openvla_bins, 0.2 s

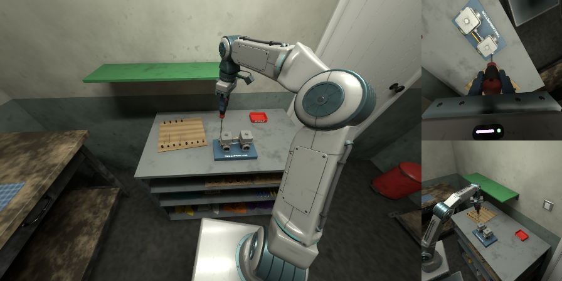R 59 -156 633, -5 67 74, -48 63 -61, 31. Camera 671, 0 -69 -72

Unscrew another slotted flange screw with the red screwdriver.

144 124 124 128 177 179 52
